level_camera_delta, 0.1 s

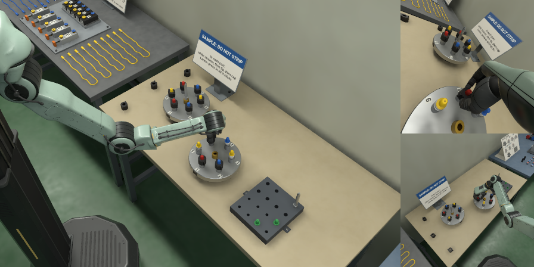R 43 1349 1156, 0 100 0, 12 0 99, 15, tips 20 34 149, 20 83 150, 8 53 90, -13 48 79. Base. Camera 2328, 0 75 66, 100 0 0

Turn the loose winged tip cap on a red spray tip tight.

R500500500500500500485t502522492i505470490m500499496r500500496 B500500500
